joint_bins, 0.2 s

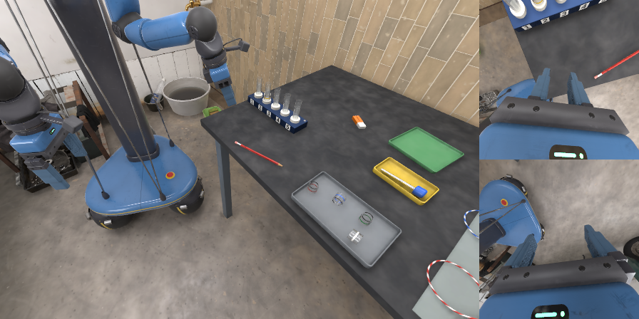R joints -32 14 88 0 -101 130, 456 21 87, 2 2 -100, 99 -13 1, 94. L joints 42 -14 121 -14 -96 -139, 264 450 100, -3 29 -96, 100 -7 -5, 36. Torso joints 656. Base. Camera 885 335 484, -66 16 -73, 23 97 0

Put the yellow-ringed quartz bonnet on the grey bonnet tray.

130 124 135 129 127 127 255 126 124 134 127 127 129 98 128 129 129 128
